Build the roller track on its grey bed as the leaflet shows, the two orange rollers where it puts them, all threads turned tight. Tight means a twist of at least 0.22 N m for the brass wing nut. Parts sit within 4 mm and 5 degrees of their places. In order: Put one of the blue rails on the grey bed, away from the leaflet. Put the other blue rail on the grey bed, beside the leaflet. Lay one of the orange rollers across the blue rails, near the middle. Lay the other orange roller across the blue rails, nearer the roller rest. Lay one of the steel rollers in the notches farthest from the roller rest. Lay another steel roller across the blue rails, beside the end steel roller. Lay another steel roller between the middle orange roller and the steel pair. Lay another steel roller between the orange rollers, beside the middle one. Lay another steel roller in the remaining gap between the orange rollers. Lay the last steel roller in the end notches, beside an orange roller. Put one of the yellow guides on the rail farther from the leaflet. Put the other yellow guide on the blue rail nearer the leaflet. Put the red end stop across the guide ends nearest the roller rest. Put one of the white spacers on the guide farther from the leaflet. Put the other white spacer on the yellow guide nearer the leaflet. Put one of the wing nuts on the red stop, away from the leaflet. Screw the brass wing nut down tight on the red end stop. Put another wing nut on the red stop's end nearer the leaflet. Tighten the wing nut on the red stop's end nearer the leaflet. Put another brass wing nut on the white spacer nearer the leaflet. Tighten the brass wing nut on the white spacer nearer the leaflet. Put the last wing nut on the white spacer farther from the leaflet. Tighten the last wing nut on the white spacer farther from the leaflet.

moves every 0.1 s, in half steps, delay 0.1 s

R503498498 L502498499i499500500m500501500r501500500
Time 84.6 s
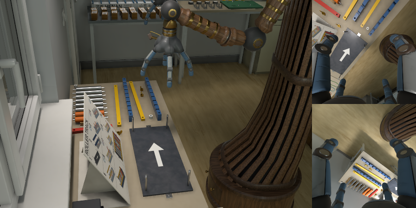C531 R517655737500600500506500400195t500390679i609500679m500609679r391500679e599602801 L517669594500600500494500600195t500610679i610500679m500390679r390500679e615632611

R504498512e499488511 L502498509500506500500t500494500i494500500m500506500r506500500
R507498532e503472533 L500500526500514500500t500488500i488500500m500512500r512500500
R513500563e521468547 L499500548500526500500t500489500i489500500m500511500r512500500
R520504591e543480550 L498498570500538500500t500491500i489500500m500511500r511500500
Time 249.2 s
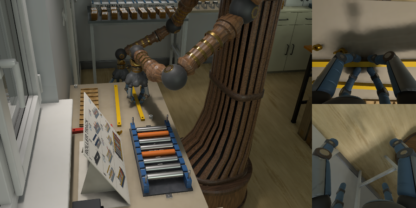C531 R447803795500600500535500406195t500390679i609500679m500609679r391500679e537683811 L480743658500600500584500446038t500530678i528501678m500472678r471500678e524660564

Lt500501501i502500501m500498501r498500501
hold
L502498499i501500500
Lt500499500
hold
Li499500500m500501500
Lr500500499
Lt500497500i497500500m500504500r504500500
Lt500495500i494500500m500506500r505500500
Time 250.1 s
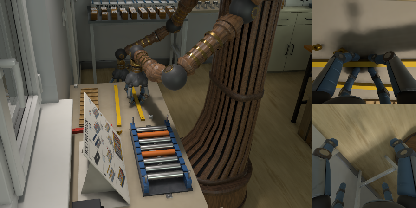C531 R447803795500600500535500406195t500390679i609500679m500609679r391500679e537683811 L480743658500600500584500446042t500531679i531500679m500469679r469500679e524660564

Lt500495500m500506500r505500500
Lt500494500i494500500m500506500r506500500
Lt500499500i494500500m500502500r506500500
Lt500497499i496500499m500505498r503500499
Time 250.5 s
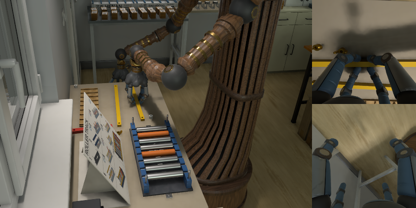C531 R447803795500600500535500406195t500390679i609500679m500609679r391500679e537683811 L480743658500600500584500446033t500526680i525500680m500474680r474499680e524660564

Lt500494496i492500495m500510494r508501495
Lt500490495i487499492m500515492r513501492
Lt500489494i485499492m501516492r514501492
Lt500490495i487498493m502514493
Lm503513494r513503494
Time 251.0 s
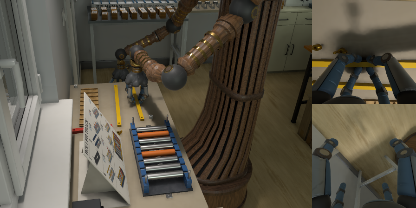C531 R447803795500600500535500406195t500390679i609500679m500609679r391500679e537683811 L480743658500600500584500446027t500524678i523502678m498477678r476498678e524660564

Li488497494
Lr512504494
hold
L503494498
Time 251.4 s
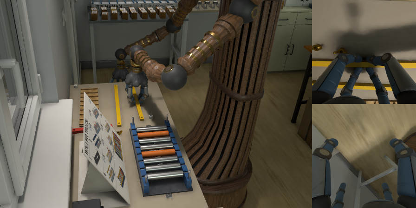C531 R447803795500600500535500406195t500390679i609500679m500609679r391500679e537683811 L480743658500600500584500446027t500524678i523502678m498477678r476498678e524660564

L509482485
L515468471
L523458447i488496494m504513494r512505494e520474454
L532452430e532468437
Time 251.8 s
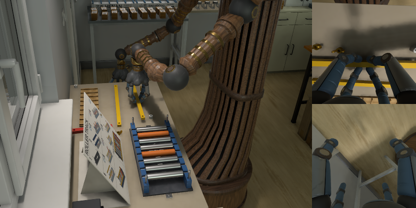C531 R447803795500600500535500406195t500390679i609500679m500609679r391500679e537683811 L482738654500600500584501446027t500524678i523502678m498477678r476498678e526658561

L537450416e545466427
L539452412499502498500i488495494m505513494r513506494e552466427
L539454410e559464429
L539456410e565464430
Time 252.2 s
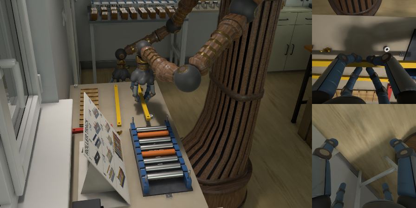C531 R447803795500600500535500406195t500390679i609500679m500609679r391500679e538683811 L490728636499600500583501445027t500524678i523501678m498477678r476499678e536651545

L539460407e572462430
L540466404m506513493r513507493e576460434
L538474402499502498500e584462438
L540482401e589464444
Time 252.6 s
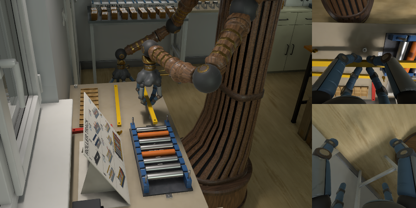C531 R447803795500600500535500406195t500390679i609500679m500609679r391500679e537683811 L498720616499600500583501445027t500524678i523501678m499477678r476499678e552643530

L540488401e593468451
L540492401i487494494m506512494r512508494e595466457
L540494401e596462461
L541494403e597464468
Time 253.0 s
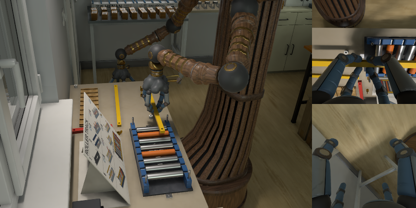C531 R447803795500600500535500406195t500390679i609500679m500609679r391500679e537683811 L506718594500600500583500444027t500524678i523501678m499477678r477499678e573636519

L541494403e596464474
L543492401e594462481
L544492403i487493493m507512494r513509493e595462485
L544492403500502500500
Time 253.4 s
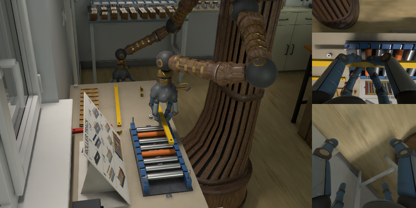C531 R447803794500600500535500406195t500390679i609500679m500609679r391500679e537683811 L516716570500600500583500444027t500524678i523501678m499477678r477499678e601626512

L541492403
L542494404499500498500
L538494415
L532496427e555474503
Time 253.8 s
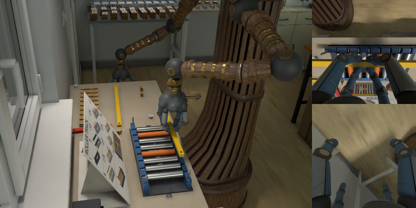C531 R447803794500600500535500406195t500390679i609500679m500609679r391500679e537683811 L524716552500600500582500443027t500524678i523501678m499477678r477499678e615620512

L524498443e538480504
L521500456e528488504
L516502468e520494503
L512506476e514498502
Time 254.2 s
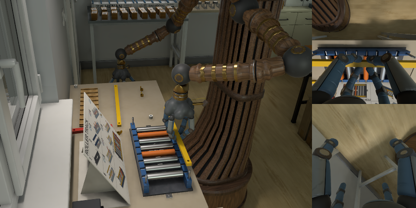C531 R447803794500600500535500406195t500390679i609500679m500609679r391500679e537683811 L529716540500600500582500443027t500524678i523501678m499477678r477499678e625616513

L507506487i487492493m508512494r512509493e508502501
L505504496e503504500
L501502502e499500498
L501502502
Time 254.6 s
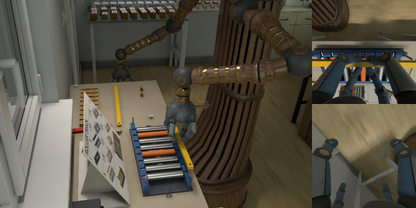C531 R447803794500600500535500406195t500390679i609500679m500609679r391500679e537683811 L530717538500600500582500443027t500524678i523501678m499477678r476499678e627617514

hold
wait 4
L500498503501500502500
hold
hold
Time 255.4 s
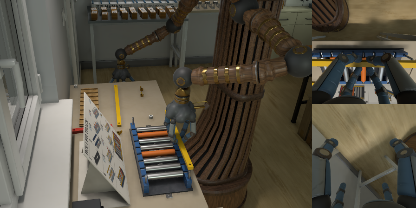C531 R447803794500600500535500406195t500390679i609500679m500609679r391500679e537683811 L530717538500600500582500443027t500524678i523501678m499477678r476499678e627617514

hold
L502500503
L504506505
L502508503503500500500
L501510502504500499500
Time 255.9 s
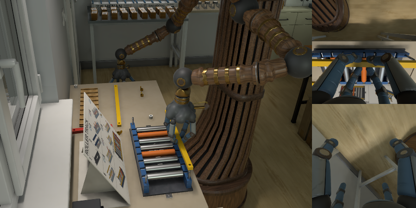C531 R447803794500600500535500406195t500390679i609500679m500609679r391500679e537683811 L530719539500600500582500443027t500524678i523501678m499477678r476499678e627617514

L503510500504500499500
L503508500
L503508500
L501508502
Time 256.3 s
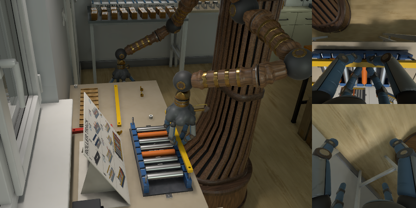C531 R447803794500600500535500406195t500390679i609500679m500609679r391500679e537683811 L530721539500600503582501443027t500524678i523501678m499477678r476499678e627619514

L501508502
L501508502
L501508502
L501504502500498500500
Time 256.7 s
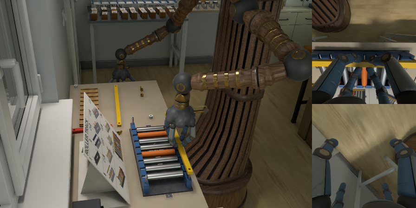C531 R447803794500600500535500406195t500390679i609500679m500609679r391500679e537683811 L530723539500600503582501443027t500524678i523501678m499477678r476499678e627621514

L501502502
hold
L503502500501502502500
L501504502
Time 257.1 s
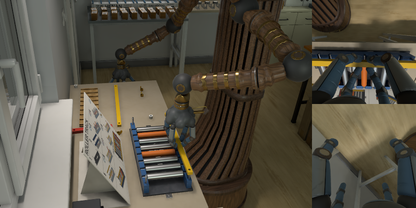C531 R447803794500600500535500406195t500390679i609500679m500609679r391500679e537683811 L530724539500600503583501444027t500524678i523501678m499477678r476499678e627621515

L502504503500502500500
L501506502500500500500
L501506502500498500500
L503508500
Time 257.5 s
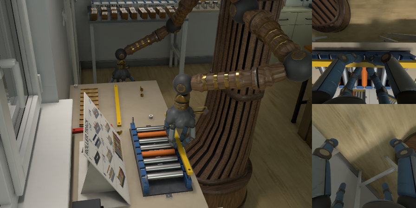C531 R447803794500600500535500406195t500390679i609500679m500609679r391500679e537683811 L530724539500600503582502443027t500524678i523501678m499477678r476499677e627621515

L503510500500498500500
hold
L501512502
L503516500500502500500
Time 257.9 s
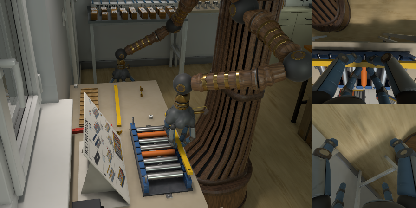C531 R447803795500600500535500406195t500390679i609500679m500609679r391500679e537683811 L530724539500600502583501444026t500523678i523501678m499477678r476499677e627622515

L502498499500500500500i487499493m501513493r512501494
hold
hold
hold
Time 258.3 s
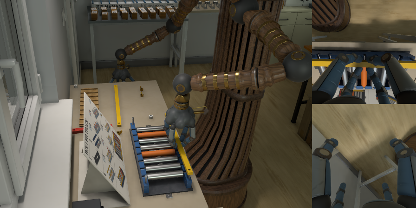C531 R447803794500600500535500406195t500390679i609500679m500609679r391500679e537683811 L530724539500600502583501444026t500523678i522502677m498478678r476498677e627622515

L501500502i488497494m503513494
hold
L501500502501502502500
L503498500i488496494r513503494
L504496499500500500500
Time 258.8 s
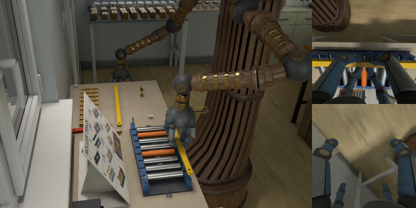C531 R447803794500600500535500406195t500390679i609500679m500609679r391500679e537683811 L530724539500600503583502444026t500523678i522502677m497478678r477498677e627622515

hold
hold
L501500502500498500500m504513493r513505494
L501502502
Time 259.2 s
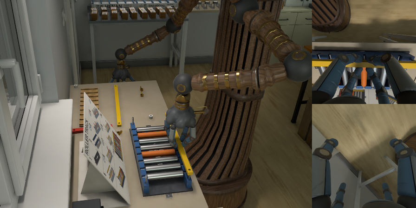C531 R447803794500600500535500406195t500390679i609500679m500609679r391500679e537683811 L531724538500600502583501444026t500523678i522502677m497478678r477498677e627621515

L502502499
L502500499500502500500i488495494
L501500502
L502502503500502500500
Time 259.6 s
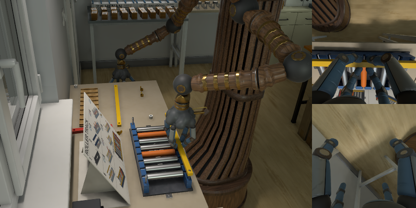C531 R447803794500600500535500406195t500390679i609500679m500609679r391500679e537683811 L531724538500600502583501444026t500523678i522502677m498478678r477498678e627622515

hold
L503502500501498502500
L502502499i489494494m505513493r513506493
L502502499500498500500
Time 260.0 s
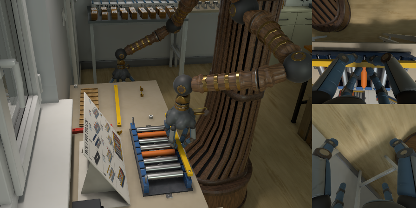C531 R447803794500600500535500406195t500390679i609500679m500609679r391500679e537683811 L531725539500600503583502444026t500523678i522502677m498478678r477498678e627622515

hold
L501502502
L501504502500502500500
L501506502
